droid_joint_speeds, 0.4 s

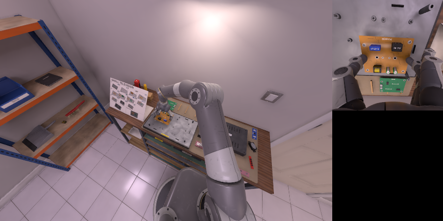R joints -33 58 23 78 -40 57 -43, 504 481 934, 0 1 -100, -1 100 1, 108, tips 0 -69 176, 30 103 173, 0 62 178, -30 101 174. Torso joints 880. Base. Head 28 52. Camera 7 192 1742, 54 29 -79, 47 -88 0

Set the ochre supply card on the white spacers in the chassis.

[-0.01, 0.02, 0.00, -0.02, 0.00, -0.01, 0.01, 0.39, 0.000, 0.000, 0.000, 0.000, 0.000, 0.000, 0.000, 0.000, 0.000, 0.000, 0.000, 0.000, 0.000, 0.000, 0.000, 0.000, 0.00, 0.00]
